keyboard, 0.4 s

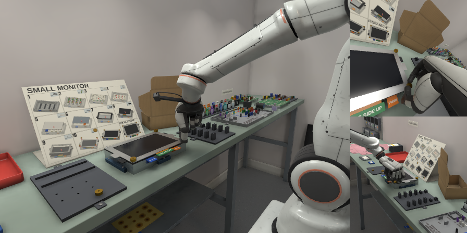R 27 299 772, -1 100 4, -3 -4 100, 3, tips 26 51 153, 26 85 157, 9 64 89, -14 61 79, -31 60 72. Base. Camera 339, 0 25 97, 100 2 0

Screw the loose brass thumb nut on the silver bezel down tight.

> s2 e30 x3
